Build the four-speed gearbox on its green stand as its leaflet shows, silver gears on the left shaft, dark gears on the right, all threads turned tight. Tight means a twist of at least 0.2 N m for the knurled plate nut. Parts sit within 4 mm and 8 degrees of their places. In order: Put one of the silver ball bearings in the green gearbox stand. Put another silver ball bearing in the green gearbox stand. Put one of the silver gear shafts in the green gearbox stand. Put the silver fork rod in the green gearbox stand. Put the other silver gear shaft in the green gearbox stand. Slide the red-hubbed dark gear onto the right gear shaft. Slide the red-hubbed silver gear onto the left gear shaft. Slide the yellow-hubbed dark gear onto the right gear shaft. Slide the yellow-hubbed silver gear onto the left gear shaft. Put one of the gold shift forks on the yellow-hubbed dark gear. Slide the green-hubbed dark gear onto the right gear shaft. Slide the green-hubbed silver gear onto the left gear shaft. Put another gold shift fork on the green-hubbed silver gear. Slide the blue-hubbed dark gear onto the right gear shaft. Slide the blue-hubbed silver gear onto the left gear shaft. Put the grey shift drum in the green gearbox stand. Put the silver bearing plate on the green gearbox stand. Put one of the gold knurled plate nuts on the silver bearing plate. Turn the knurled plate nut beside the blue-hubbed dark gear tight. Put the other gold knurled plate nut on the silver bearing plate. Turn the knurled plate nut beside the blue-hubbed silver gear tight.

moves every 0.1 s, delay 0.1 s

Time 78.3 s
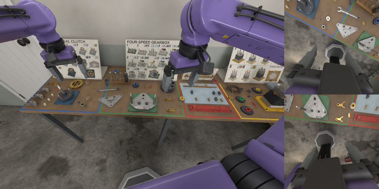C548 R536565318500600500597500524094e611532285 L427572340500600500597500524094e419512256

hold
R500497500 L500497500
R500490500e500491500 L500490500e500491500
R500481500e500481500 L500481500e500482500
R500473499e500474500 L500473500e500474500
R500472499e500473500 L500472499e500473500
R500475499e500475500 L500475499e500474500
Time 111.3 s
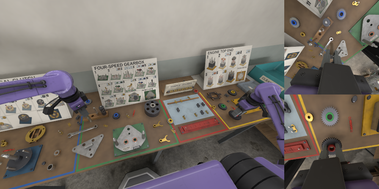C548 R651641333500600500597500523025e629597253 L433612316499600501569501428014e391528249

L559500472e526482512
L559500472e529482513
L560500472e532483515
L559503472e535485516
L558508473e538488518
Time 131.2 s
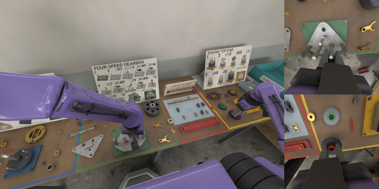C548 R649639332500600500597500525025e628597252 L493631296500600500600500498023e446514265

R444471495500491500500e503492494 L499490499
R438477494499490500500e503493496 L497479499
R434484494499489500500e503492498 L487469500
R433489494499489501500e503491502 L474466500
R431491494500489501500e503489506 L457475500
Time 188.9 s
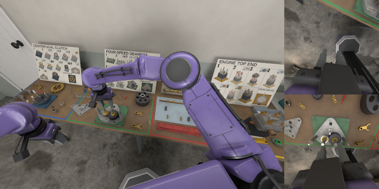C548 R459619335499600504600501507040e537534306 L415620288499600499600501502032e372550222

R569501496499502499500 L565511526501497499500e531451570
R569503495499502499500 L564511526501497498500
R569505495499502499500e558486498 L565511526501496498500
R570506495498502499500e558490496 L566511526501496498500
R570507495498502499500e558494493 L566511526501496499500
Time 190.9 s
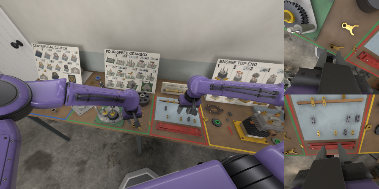C548 R564626327499600501600501497040e629562274 L490638319500600500599500517032e428540283

R522503500e502586483
R520503498500501498500e498554483
R520503498e499530484
R520503498e500517485
R531504498e501516478
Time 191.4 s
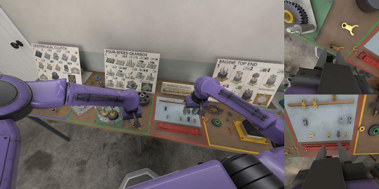C548 R571627327499600501600501496040e630587268 L490638319500600500599500517032e428540283

R546505497499501499500e501520468
R560506496499502499500
R568507495499503499500
R569507495
R570508495499502499500
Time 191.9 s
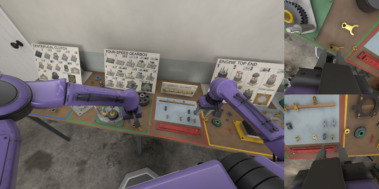C548 R591629326499600501600501494040e629596254 L490638319500600500599500517032e427540283

R567509495499502499500
R564510496
R550514496e497504487
R532519498500501499500e498503490
R515517499e498503494
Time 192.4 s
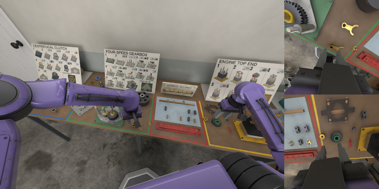C548 R619633324499600500600501492040e626603244 L490638319500600500599500517032e427540283

R505511500e498505498
R501503500500500499500e499502499
Re500500500
hold
hold
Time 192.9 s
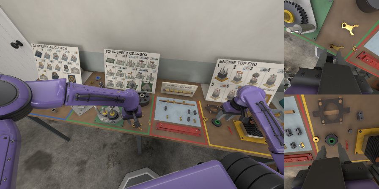C548 R623638324500600500600500491040e626604243 L490638319500600500599500517032e427540283

R500506500 L500505500
R500515501 L500512500
R500524501e491515499 L500518500
R501528502e492514499 L500519500
R500526501e494509498 L500514499
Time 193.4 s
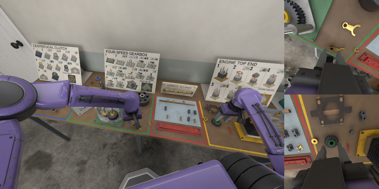C548 R623643324500600500600500491040e624606243 L490643319500600500599500517032e428542284

R500522501e498503497 L500508499
R500515500e499501497
hold
hold
hold
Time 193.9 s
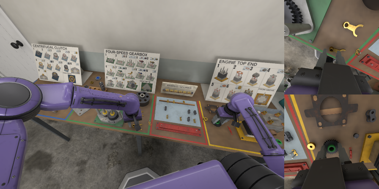C548 R623651325500600500600500491040e623608242 L490645318500600500599500517032e429544285

hold
L499501500
L499502501
L499504501
L499506501
L500507500
L500506500
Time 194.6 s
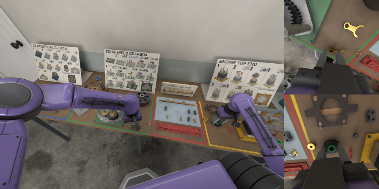C548 R623651325500600500600500491040e623608242 L490647319500600500599500517032e429544285

L500506500
L500506500
L500507500
L500506500
L499506500e498506502
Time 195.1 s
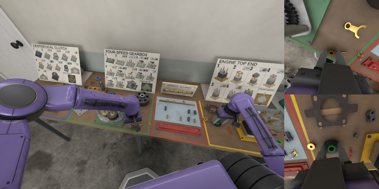C548 R623651325500600500600500491040e623608242 L490649319500600500599500517032e430546286

L499506499
L500505499
L500503500
hold
hold
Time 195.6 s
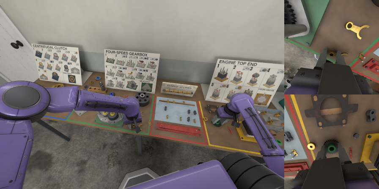C548 R623651325500600500600500491040e623608242 L490652319500600500599500517032e430548287

hold
R499500499500500500460 L500500500500500500468
hold
hold
R500500500
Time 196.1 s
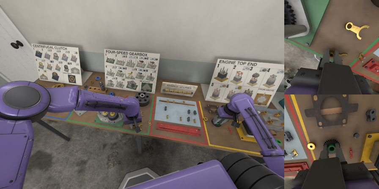C548 R623651325500600500600500491025e623608242 L490652319500600500599500517016e430548287

R500497500 L500497499
R500489500 L500489499
R500479500 L499477501500501500500
R500473500e508488503 L494465503500504500500
R500474500 L489457507500509500500
R499483500 L482453511500514500500e475486487
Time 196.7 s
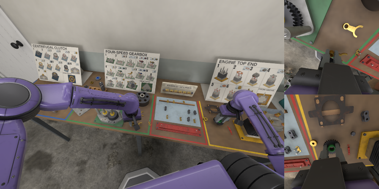C548 R623644325500600500600500491025e624605242 L489644319500600500599500514016e428544285

L478452515500519500500e472489487
R500498500 L474453517500521500500e472492487
L474455518500522500500e476494488
L474463518500522500500
L474472518500522501500
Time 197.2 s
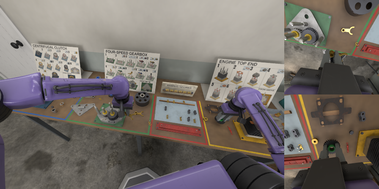C548 R623641325500600500600500491025e626603242 L478621327501600501598499482016e415538278

L474484518500522501500
L474492518500522501500
L474498518500522500500
L474499518500522500500e486516500
L474500518500522500500e486517500
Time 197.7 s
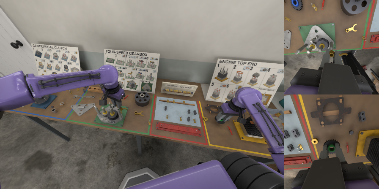C548 R623641325500600500600500491025e626603242 L468617334500600500588500453016e410541277

L474500517500522500500
L474500518500522500500
L474501517501522500500
L477503516501521500500
L480507514501518500500
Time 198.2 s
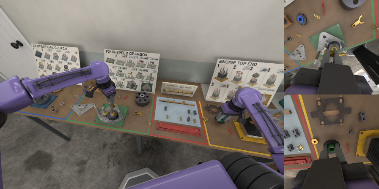C548 R623642325500600500600500491025e626603242 L456617343501600500565500424016e404549277

L487514509500511501500
L493517505e498514503
L499514501e499510502
hold
L500501499
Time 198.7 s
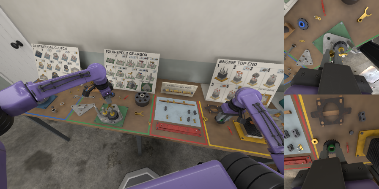C548 R623642325500600500600500491025e626603242 L453623345500600500557500418016e404553278

hold
hold
L500500500
L500501500
L500503500
L500504500
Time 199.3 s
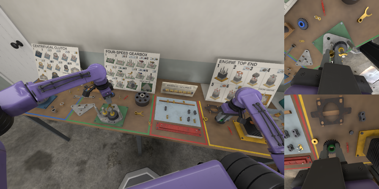C548 R623642325500600500600500491025e626603242 L453623345500600500558500418016e404553278

L500505500
L500505500
L499505500
L499505500
L500505500
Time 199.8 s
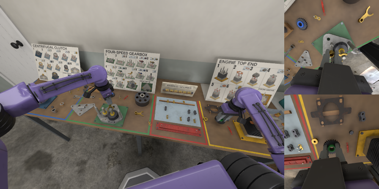C548 R623642325500600500600500491025e626603242 L453625345500600500558500418016e404554278

hold
hold
hold
L499501499
L499509499
L499518499
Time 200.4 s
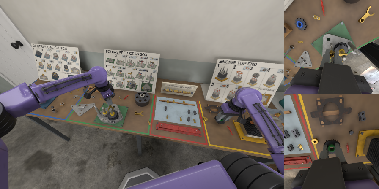C548 R623642325500600500600500491025e626603242 L453627345500600500558500418016e404555279

L500523499
L500522500
L500517500
L499512500e499509501
L499509499
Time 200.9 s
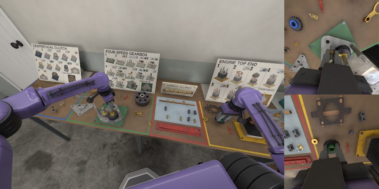C548 R623642325500600500600500491025e626603242 L453636345500600500558500418016e405558280

L499508499
hold
L500502500
hold
hold
R492491500 L500501500500500500510
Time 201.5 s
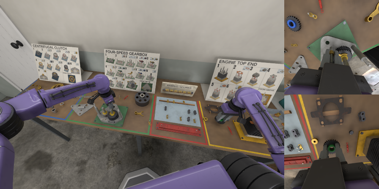C548 R623642325500600500600500491025e626603243 L452638345500600500558500418016e404560280

R483482501
R468472502
R456468502e511476513 L499498499
R444471502e510475519 L499489499
R437478503500501501500e509475524 L499476500
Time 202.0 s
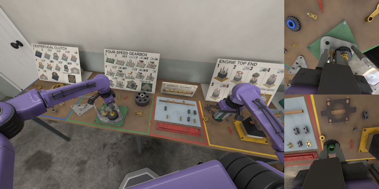C548 R614634325501600500600499491025e629597245 L453638345500600500558500418026e404560280

R434485503e507473530 L500459500
R432490503500501501500e506470535 L497450497
R432491503e503465541 L485459483499498500500
R431492503500501501500 L471477467499496500500
R431492503 L459492455499494500500
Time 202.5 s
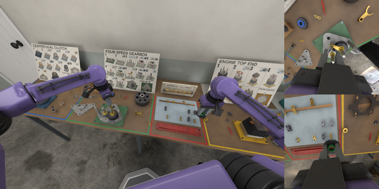C548 R583627327501600500599499490025e631580262 L450621342500600500559501419026e398551274

R430492503 L455496450500494499500e454496453
R431492503 L455497449499493500500e456500449
R432492504501501501500 L456497448499493500500e460505447
R432492504 L456497449499493500500
R432492504 L455497449499494500500
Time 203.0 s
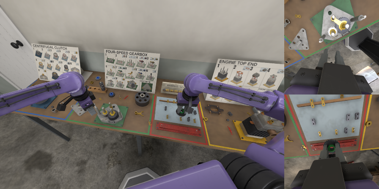C548 R556624328501600500599499489025e625560282 L433619323500600501566501424026e383550256

R431491504 L455497448498494500500
R431492503500501501500e443468541 L455497448498493500500
R431492503 L456497448499493500500
R431492503 L456497449499493500500
R431492504e438484526 L457497450499494501500
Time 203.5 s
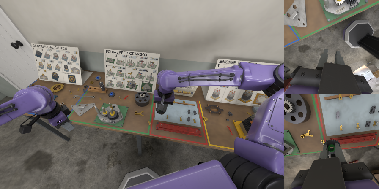C548 R524621330501600499599499487025e596540305 L412617299501600501573500432026e370560222

R431492504501501501500e438489522 L460497454498494501500
R431492504e438494518 L468499462498495501500
R431492504e437496513 L477499473
R431492504e437499509 L487500485499498500500
R431492505500501502500e437503505 L494500493
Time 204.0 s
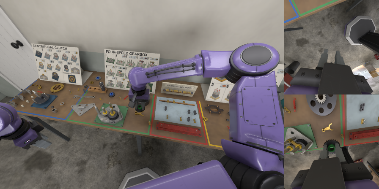C548 R497618331502600500599498487025e574537312 L398616283501600501578500438026e371572204

R431494505e437507502
R432497504e437511498
R434499504501501501500e438515495
R440502503e443518492
R458510503
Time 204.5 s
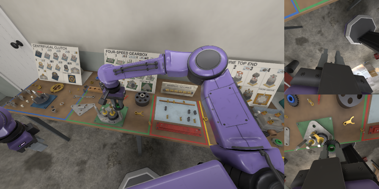C548 R465616333501600499599499485025e540542312 L396616281501600500579499438026e371574202

R478516502
R494514502
hold
hold
hold
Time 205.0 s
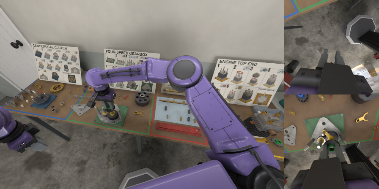C548 R457621333500600500599500485025e535545311 L396616281501600500579499438026e371574202

hold
R500500501
R501501501
R501503501
R501504500
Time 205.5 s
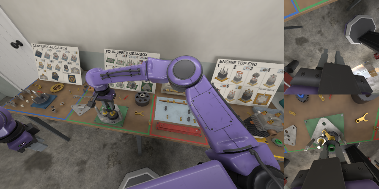C548 R457621334500600500599500485025e535545311 L396616281501600500579499438026e371574202

R501505500
R500505500
R500505500
R500505500
R501505500
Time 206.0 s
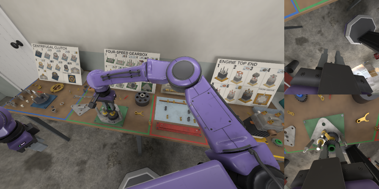C548 R457623334500600500599500485025e534546311 L396616281501600500579499438026e371574202

hold
hold
hold
R500507499501500500500
R500515499
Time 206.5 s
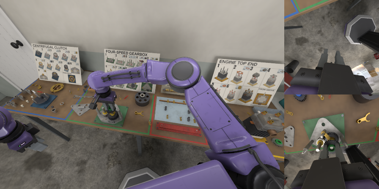C548 R457625334500600500599500485025e534547311 L396616281501600500579499438026e371574202

R500522499e498511503
R500522500e498514504
R500518500
R500513500
hold
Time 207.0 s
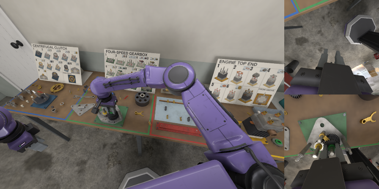C548 R457634334500600500599500485025e533551312 L396616281501600500579499438026e371574202

hold
hold
R501500500500500500510
R501500500500500500508
hold
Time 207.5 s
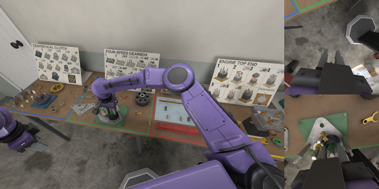C548 R457635334500600501599500485035e533552313 L396616281501600500579499438026e371574202

hold
R500498500
R500488500
R500476500500500500507
R503459500
R510450499e517474497
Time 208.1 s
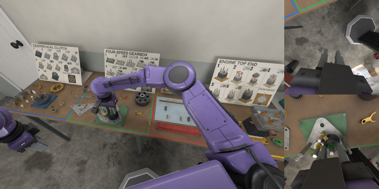C548 R457630334500600501599500485040e534548312 L396616281501600500579499438026e371574202

R529457498e534472501
R549472497e551475505
R564487496e562478505
R570493496499499500500e566483502
R570496495e566487498
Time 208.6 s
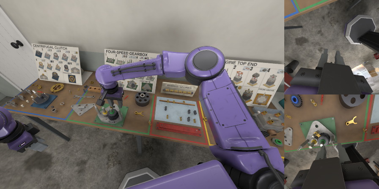C548 R471616333500600501599500485040e550539313 L396616281501600500579499438026e371574202

R570496495e566491493
R569496495e565495489
R570496496e565500485
R570497496e565504481
R570497495499499499500e565508477
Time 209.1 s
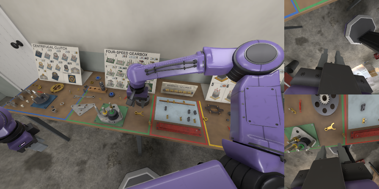C548 R504613331499600501599501486040e585535308 L396616281501600500579499438026e371574202

R570497495e564512472
R570496495e562517468
R570496496e561524463
R570496495e557531460
R570497495e553540457
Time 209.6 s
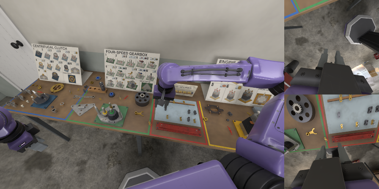C548 R531612329499600501599501487040e608541296 L396616281501600500579499438026e371574202

R570497495
R569497495
R569497494499499498500
R569497493
R565497492
